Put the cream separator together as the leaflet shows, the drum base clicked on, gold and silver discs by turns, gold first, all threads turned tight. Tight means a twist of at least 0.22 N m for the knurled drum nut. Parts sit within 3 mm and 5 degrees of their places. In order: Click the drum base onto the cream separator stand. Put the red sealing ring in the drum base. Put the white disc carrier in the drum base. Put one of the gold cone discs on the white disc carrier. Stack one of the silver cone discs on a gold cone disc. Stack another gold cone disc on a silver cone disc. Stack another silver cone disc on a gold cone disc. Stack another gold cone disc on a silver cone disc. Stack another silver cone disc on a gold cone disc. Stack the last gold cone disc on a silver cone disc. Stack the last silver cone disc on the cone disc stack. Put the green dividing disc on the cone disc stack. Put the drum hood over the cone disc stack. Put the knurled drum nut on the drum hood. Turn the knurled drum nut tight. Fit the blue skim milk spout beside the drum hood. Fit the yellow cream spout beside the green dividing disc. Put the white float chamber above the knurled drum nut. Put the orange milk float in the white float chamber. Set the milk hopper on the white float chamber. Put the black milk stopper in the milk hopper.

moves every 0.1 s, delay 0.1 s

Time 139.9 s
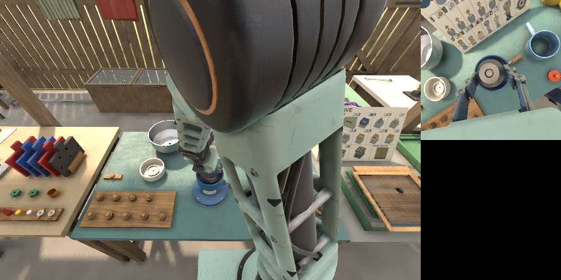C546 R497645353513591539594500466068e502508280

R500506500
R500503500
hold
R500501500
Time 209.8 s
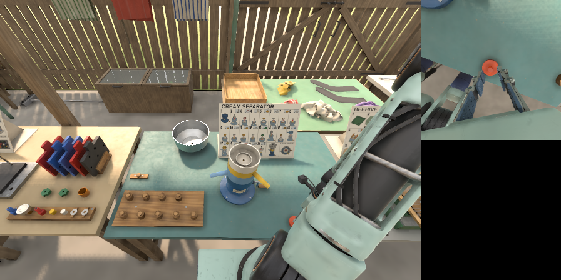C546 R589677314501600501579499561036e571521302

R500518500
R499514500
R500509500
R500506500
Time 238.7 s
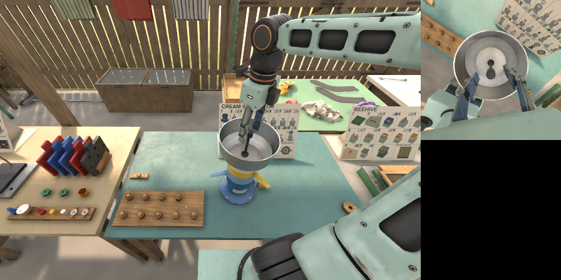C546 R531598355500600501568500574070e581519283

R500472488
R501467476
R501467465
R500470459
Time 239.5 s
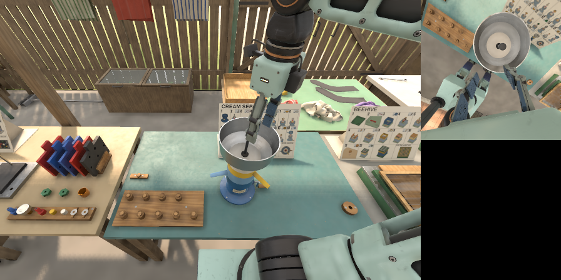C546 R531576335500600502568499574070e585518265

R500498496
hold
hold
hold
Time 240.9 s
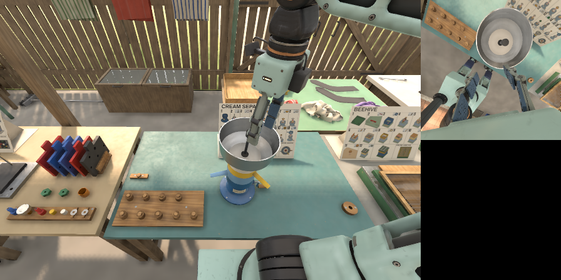C546 R531575332500600500568500574070e586518264

done
